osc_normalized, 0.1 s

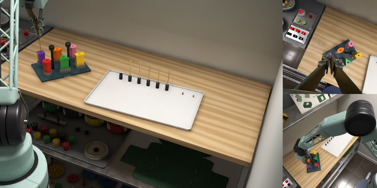R 782 406 1069, 19 5 -98, 26 -97 0, 4. Base. Camera -692 -732 1987, 76 29 -57, 40 -91 7

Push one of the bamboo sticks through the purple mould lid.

[-0.001, 0.000, -0.074, 0.000, 0.000, 0.000, 1.00, 0.000, 0.000, 0.000]
